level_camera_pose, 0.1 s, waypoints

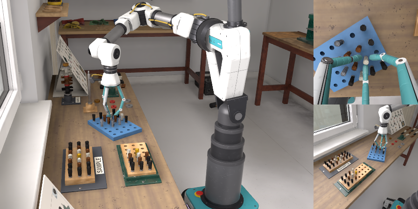R -194 655 1520, 0 100 0, 34 0 94, 22, tips 0 -17 199, 15 9 200, -15 8 200. Base. Camera 700, 1 37 93, 100 -2 0
R451664630500600500534500594022t500500500i500500500m500500500 B500500500

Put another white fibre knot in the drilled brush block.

R451664630500600500534500594019t500501501i497498500m503499500
